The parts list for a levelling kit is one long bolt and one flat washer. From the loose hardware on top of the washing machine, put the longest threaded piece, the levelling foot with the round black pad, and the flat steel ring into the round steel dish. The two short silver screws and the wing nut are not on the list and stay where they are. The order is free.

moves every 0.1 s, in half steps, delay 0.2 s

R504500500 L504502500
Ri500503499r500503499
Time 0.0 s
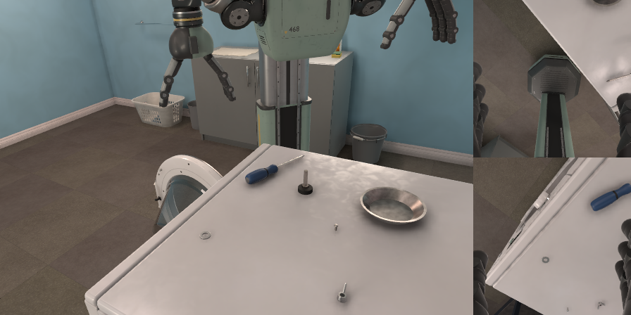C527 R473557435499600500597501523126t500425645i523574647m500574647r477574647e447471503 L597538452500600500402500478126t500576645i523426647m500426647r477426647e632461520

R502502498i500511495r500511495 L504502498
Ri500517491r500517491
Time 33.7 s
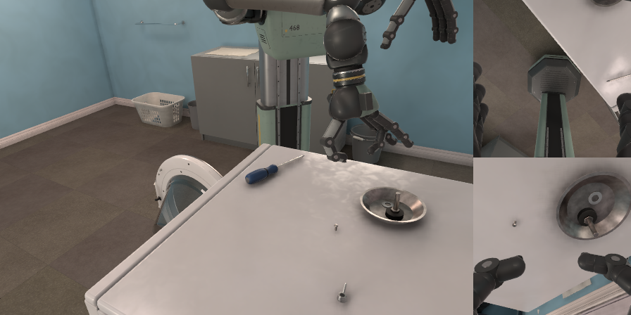C527 R553584403513596476596494526046t500467629i523600632m500531631r477602629e491506467 L597538452500600500402500478126t500576645i523426647m500426647r477426647e633460520

hold
hold
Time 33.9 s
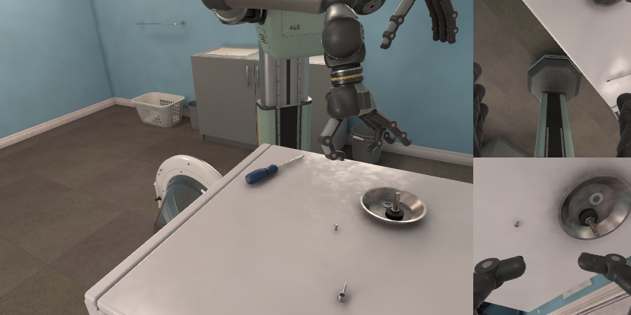C527 R552584403513596476596494526046t500467629i523601631m500531631r477602629e491506467 L597538452500600500402500478126t500576645i523426647m500426647r477426647e633460520

hold
hold
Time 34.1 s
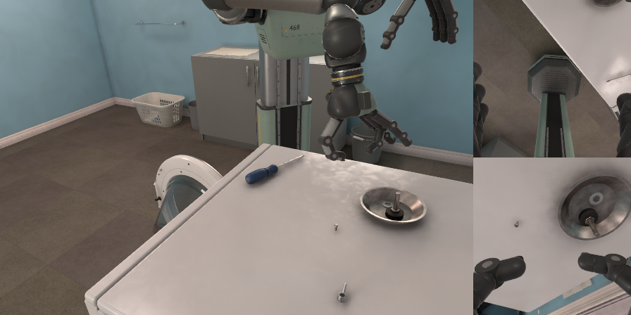C527 R553585403513596476596494526046t500467629i523601631m500531631r477602629e491506467 L597538452500600500402500478126t500576645i523426647m500426647r477426647e633460520

hold
hold
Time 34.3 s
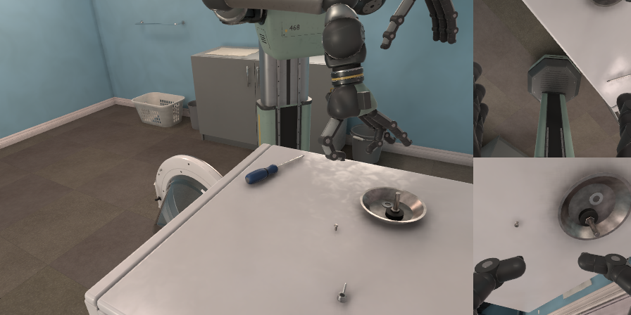C527 R552585403513596476596494526046t500467629i523601631m500531631r477602629e491506467 L597538452500600500402500478126t500576645i523426647m500426647r477426647e633460520

hold
hold
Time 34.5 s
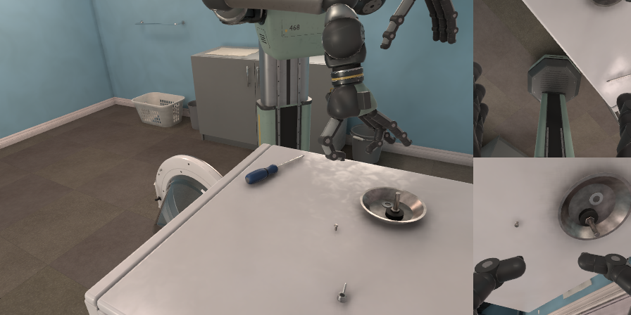C527 R552585403513596476596494526046t500467629i523601631m500531631r477602629e491506467 L597538452500600500402500478126t500576645i523426647m500426647r477426647e633460520

hold
hold
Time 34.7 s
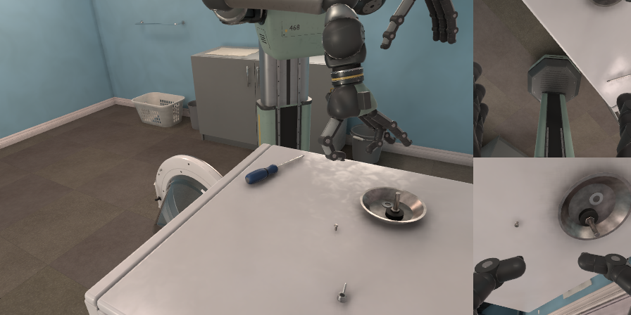C527 R552585403513596476596494526046t500467629i523601631m500531631r477602629e491506467 L597538452500600500402500478126t500576645i523426647m500426647r477426647e633460520

done
